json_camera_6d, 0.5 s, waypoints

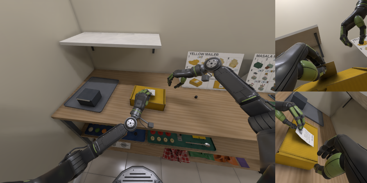R 230 -40 598, -20 65 74, -87 -46 18, 22, tips 14 29 124, 21 66 125, 4 65 125, -12 66 121, -27 68 109. L 78 23 603, 51 -29 81, -1 94 35, 0, tips 16 -44 123, 22 -55 125, 4 -56 124, -13 -55 121, -27 -54 109. Base. Head 0 43. Camera 541, 0 -73 -68
{"right": {"position": [0.230, -0.040, 0.598], "rotation": [-0.457, 0.604, -0.654, -0.868, -0.463, 0.178], "gripper": 0.022, "thumb": [0.014, 0.029, 0.124], "index": [0.021, 0.066, 0.125], "middle": [0.004, 0.065, 0.125], "ring": [-0.012, 0.066, 0.121], "little": [-0.027, 0.068, 0.109]}, "left": {"position": [0.078, 0.023, 0.603], "rotation": [0.863, 0.184, -0.471, -0.010, 0.938, 0.347], "gripper": 0.000, "thumb": [0.016, -0.044, 0.123], "index": [0.022, -0.055, 0.125], "middle": [0.004, -0.056, 0.124], "ring": [-0.013, -0.055, 0.121], "little": [-0.027, -0.054, 0.109]}, "base": [0.000, 0.000, 0.000], "head": [0.001, 0.751]}

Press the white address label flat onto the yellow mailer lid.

{"right": {"position": [0.154, -0.050, 0.630], "rotation": [-0.328, 0.727, -0.604, -0.941, -0.306, 0.143], "gripper": 0.022, "thumb": [0.015, 0.028, 0.124], "index": [0.021, 0.066, 0.125], "middle": [0.004, 0.066, 0.125], "ring": [-0.012, 0.066, 0.122], "little": [-0.027, 0.068, 0.109]}, "left": {"position": [0.077, 0.023, 0.604], "rotation": [0.863, 0.184, -0.471, -0.011, 0.938, 0.347], "gripper": 0.000, "thumb": [0.017, -0.052, 0.120], "index": [0.021, -0.047, 0.122], "middle": [0.005, -0.052, 0.122], "ring": [-0.012, -0.056, 0.122], "little": [-0.027, -0.054, 0.109]}, "base": [0.000, 0.000, 0.000], "head": [0.001, 0.751]}
